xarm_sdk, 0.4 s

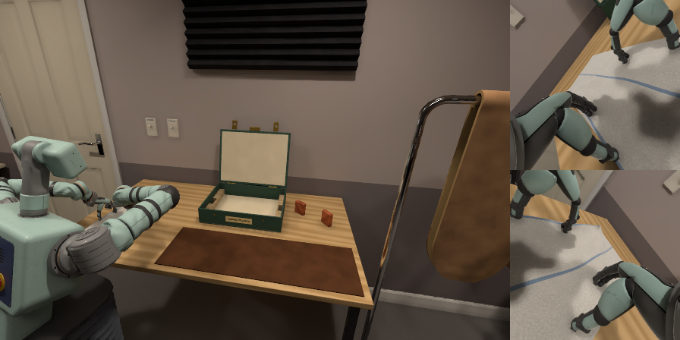R 521 143 19, 0 0 -100, 85 52 0, 68, tips 13 -1 105, 18 80 106, 3 79 105. L 480 294 19, 0 0 -100, -100 2 0, 68, tips 12 1 105, 18 -80 106, 3 -79 105. Base. Camera -174 -851 703, 84 40 -37, 44 -90 1
right.set_servo_cartesian([521.0, 142.9, 18.8, 180.0, 0.1, 121.3])
right.set_gripper_position(715)
right.move_thumb(12.8, -0.8, 104.7)
right.move_index(18.0, 79.8, 105.7)
right.move_middle(3.0, 79.4, 105.4)
left.set_servo_cartesian([480.0, 294.4, 19.0, -179.9, -0.1, -90.9])
left.set_gripper_position(714)
left.move_thumb(12.4, 0.7, 104.7)
left.move_index(17.7, -80.0, 105.8)
left.move_middle(3.4, -79.3, 105.1)
base.move(0.0, 0.0, 0.0)

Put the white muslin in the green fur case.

right.set_servo_cartesian([520.8, 142.7, 8.9, 179.9, 0.1, 121.3])
right.set_gripper_position(716)
right.move_thumb(12.9, -0.7, 104.7)
right.move_index(18.0, 79.9, 105.7)
right.move_middle(3.0, 79.6, 105.4)
left.set_servo_cartesian([479.5, 293.6, 9.0, -179.8, -0.1, -90.9])
left.set_gripper_position(715)
left.move_thumb(12.5, 0.7, 104.7)
left.move_middle(3.4, -79.7, 105.1)
base.move(0.0, 0.2, 0.0)
